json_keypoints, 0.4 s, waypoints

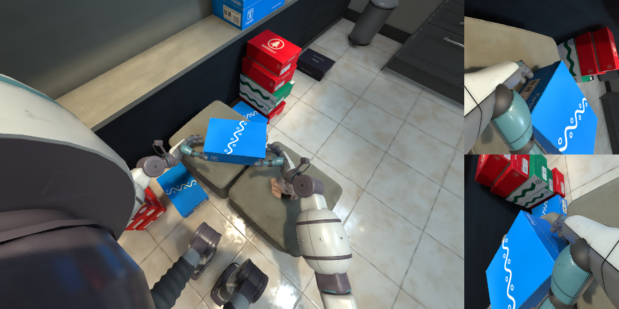R 564 138 505, -25 95 -20, 81 9 -58, 119, tips 22 -44 130, 30 160 130, 6 161 131. L 443 352 508, 70 -69 -20, -48 -66 58, 119, tips 21 44 130, 30 -160 131, 6 -160 132. Base. Head 37 65. Camera 227 38 1208, 33 26 -91, 61 -79 0
{"right": {"points": [593.7, 24.6, 529.2, 507.7, 132.1, 546.1, 619.7, 144.6, 464.8], "thumb": [21.5, -44.0, 130.2], "index": [29.7, 160.0, 130.3], "middle": [5.6, 160.6, 131.2]}, "left": {"points": [359.0, 434.2, 533.0, 409.5, 306.0, 548.4, 476.3, 398.0, 468.4], "thumb": [21.2, 44.2, 130.2], "index": [30.0, -159.9, 130.6], "middle": [5.6, -160.0, 131.6]}, "base": [0.0, 0.0, 0.000], "head": [0.653, 1.136]}

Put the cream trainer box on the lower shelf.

{"right": {"points": [572.5, 70.7, 527.9, 487.2, 178.9, 543.9, 599.6, 190.1, 462.8], "thumb": [21.9, -44.2, 129.9], "index": [29.7, 160.1, 130.3], "middle": [5.5, 160.7, 131.2]}, "left": {"points": [388.0, 394.9, 532.8, 439.2, 266.9, 547.4, 505.3, 359.7, 467.7], "index": [30.0, -159.1, 130.6], "middle": [5.7, -160.0, 131.6]}, "base": [0.0, -0.1, 0.000]}
